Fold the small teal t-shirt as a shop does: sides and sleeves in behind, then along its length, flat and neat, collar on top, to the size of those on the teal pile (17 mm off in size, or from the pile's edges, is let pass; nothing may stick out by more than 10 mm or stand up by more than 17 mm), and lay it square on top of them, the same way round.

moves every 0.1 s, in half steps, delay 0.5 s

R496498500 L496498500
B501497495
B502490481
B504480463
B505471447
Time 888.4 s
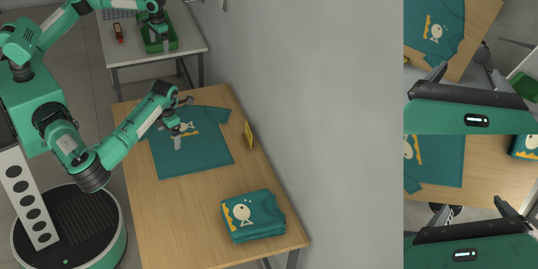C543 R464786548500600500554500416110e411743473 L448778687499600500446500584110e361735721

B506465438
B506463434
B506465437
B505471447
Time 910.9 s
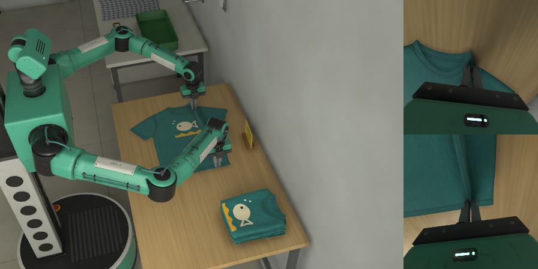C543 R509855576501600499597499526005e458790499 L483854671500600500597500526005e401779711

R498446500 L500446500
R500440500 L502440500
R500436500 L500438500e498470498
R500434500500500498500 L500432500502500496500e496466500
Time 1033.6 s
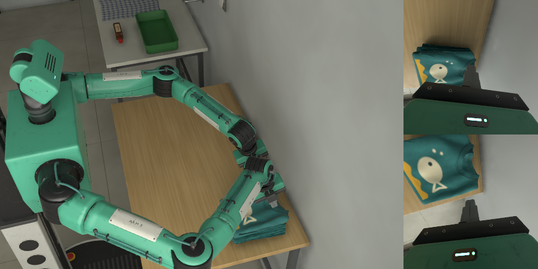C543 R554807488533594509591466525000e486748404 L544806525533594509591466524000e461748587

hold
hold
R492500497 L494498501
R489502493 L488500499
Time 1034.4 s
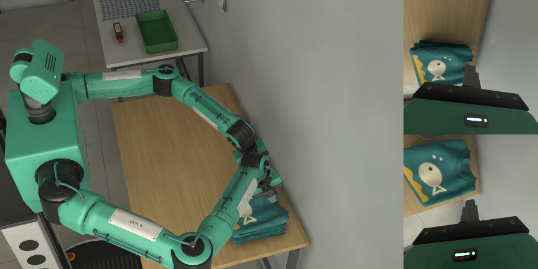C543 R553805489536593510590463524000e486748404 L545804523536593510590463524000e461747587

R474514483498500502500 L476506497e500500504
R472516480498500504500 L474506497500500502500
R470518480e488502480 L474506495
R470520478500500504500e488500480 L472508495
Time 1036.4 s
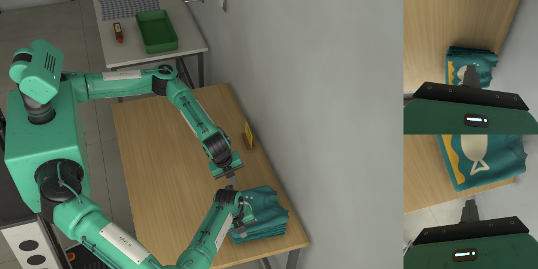C543 R527829470526596507593473525000e473755384 L521814517529595508592470525000e459753595

R496516503 L488504499
R494514503 L490504499
R495508505 L492502499
R497502506
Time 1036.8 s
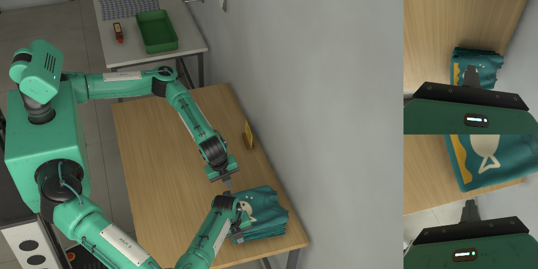C543 R525835469524597507594475525000e472758384 L517817516527596508593472525000e458755595

R497496508
R495496507
R495498507
R497498510
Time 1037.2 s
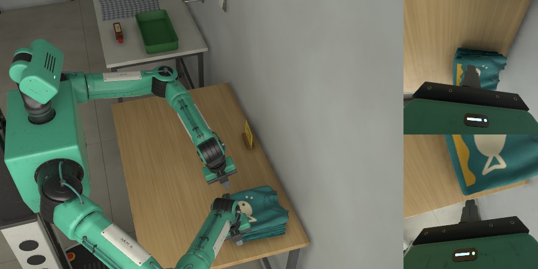C543 R525839470524597507594475525000e472759385 L515819516527596508593472525000e458755595

R497498510
R497498510
R495498509
R495498511
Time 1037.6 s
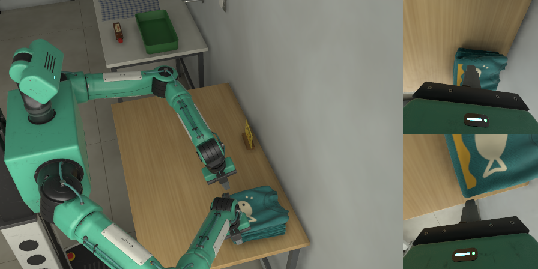C543 R524839471524597507594475525000e473759386 L515819516527596508593472525000e458755595

R495498511
R495498509
hold
R498498504
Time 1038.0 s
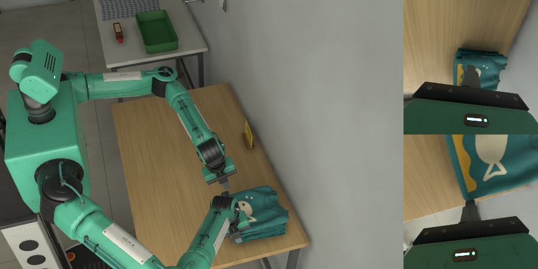C543 R524839473524597507594475525000e474760387 L515819516527596508593472525000e458755595

R498498504
hold
hold
hold
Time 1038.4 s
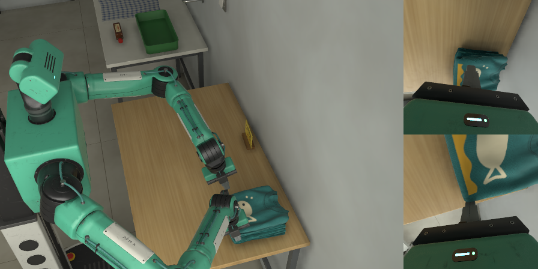C543 R524839475524597507594475525000e474760388 L515819516527596508593472525000e458755595

R498494498e504492502 L496500500
R498490496 L496504500
R498488496 L496506498
R498488496 L497508496
R498484496 L495512493
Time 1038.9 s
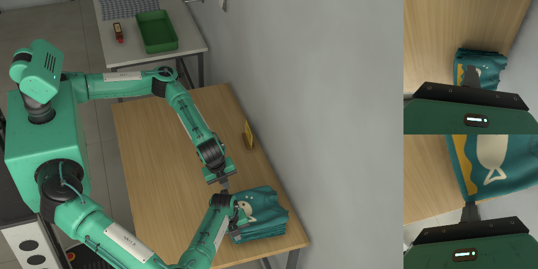C543 R524839475524597507594475525000e475760388 L515819516527596508593472525000e458755595

R498482498 L495514495
R498480500 L495516495
R500478502 L495516495
R499476506500500498500 L495518495
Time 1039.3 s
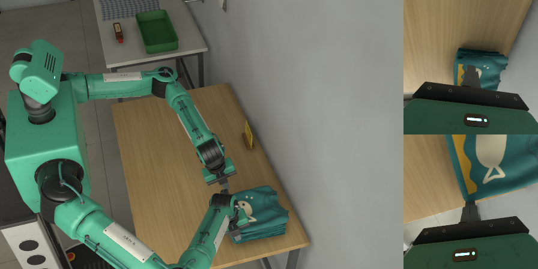C543 R524837474524597507594475525000e474758387 L515820515527596508593472525000e458756594

R499476510 L497520496
R498480514500500498500 L497520496
R500484516 L496520498
R500492514500500498500 L498518500
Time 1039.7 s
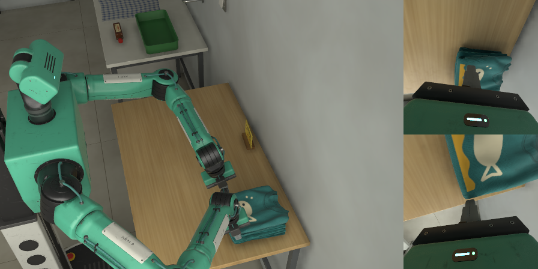C543 R524834473524597507594475525000e474757387 L514823514527596508593472525000e458758593

R501500512 L498518502
R501508510 L500516502
R501514510 L500514504
R501516508 L500512504
